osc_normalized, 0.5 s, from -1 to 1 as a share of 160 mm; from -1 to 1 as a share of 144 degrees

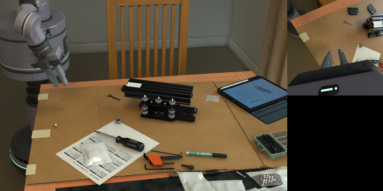R 160 -579 145, 30 16 -94, 92 -30 25, 26. Camera 269 -1878 830, 14 85 -50, 99 -15 1

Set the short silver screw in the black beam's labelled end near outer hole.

[-0.191, -0.343, -0.268, -0.139, 0.096, 0.104, 0.53]
